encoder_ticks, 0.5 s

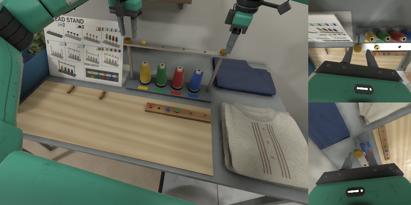R joints 113 22 -104 73 112 -91 149, 687 -104 261, 0 0 -100, -98 19 0, 42. L joints 101 38 -83 77 -85 106 -148, 678 287 263, 0 0 -100, -15 -99 0, 42. Torso joints 549. Base. Head 15 50. Camera 131 39 537, 62 15 -77, 25 -97 1
3331,2303,863,2874,3323,1015,3738,42,3202,2485,1101,2930,1082,3254,362,42,549,0,0,2048,2216,2614

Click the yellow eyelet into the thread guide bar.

3352,2484,887,3091,3294,999,3492,42,3248,2418,1043,2905,1134,3228,524,0,550,0,0,2048,2214,2613
